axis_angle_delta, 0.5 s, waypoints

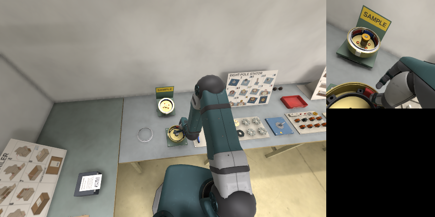R 483 181 882, 10 25 -96, 99 8 12, 5, tips 16 32 125, 15 62 126, 6 43 73. Base. Head 14 55. Camera 10 191 1758, 56 14 -82, 24 -97 0

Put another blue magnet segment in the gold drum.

position: -0.4 -7.0 1.6; rotation: -0.98 -0.08 -0.21 6.8; gripper: 0.9; thumb: 0.0 -0.2 0.0; index: 0.0 0.3 0.0; middle: 0.0 0.0 0.1
base: 0.0 0.0 0.0
